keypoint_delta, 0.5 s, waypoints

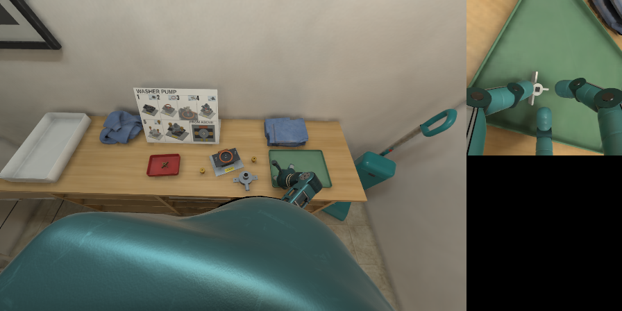R 266 791 346, 26 81 53, 95 -30 -1, 29, tips 0 -23 152, 20 11 152, -20 11 152. Base. Camera 840, 0 87 50, 100 0 0

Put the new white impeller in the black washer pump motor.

R503520512495502500504499500t500500500i501500500m500500500 B500500500
